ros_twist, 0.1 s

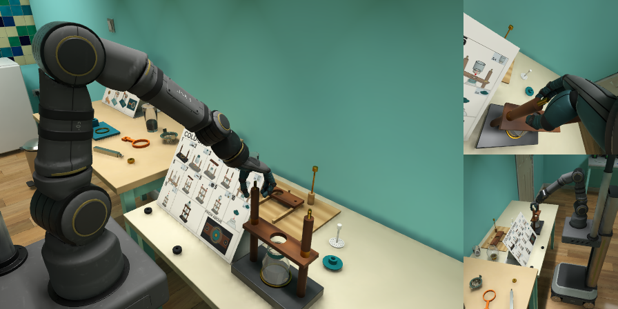R 461 -60 256, 0 0 -100, 87 -49 0, 31, tips 12 17 104, 18 61 105, 4 61 105. Base. Camera -52 -550 708, 60 67 -44, 74 -67 -1

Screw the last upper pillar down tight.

twist: {linear: {x: 0.004, y: -0.001, z: 0.002}, angular: {x: 0.00, y: -0.01, z: 0.71}}
gripper: {position: 0.031}
thumb: {thumb_x: 0.000, thumb_y: 0.000, thumb_z: 0.000}
index: {index_x: 0.000, index_y: 0.000, index_z: 0.000}
middle: {middle_x: 0.000, middle_y: 0.000, middle_z: 0.000}
cmd_vel: {linear: {x: 0.000, y: 0.000}, angular: {z: 0.00}}
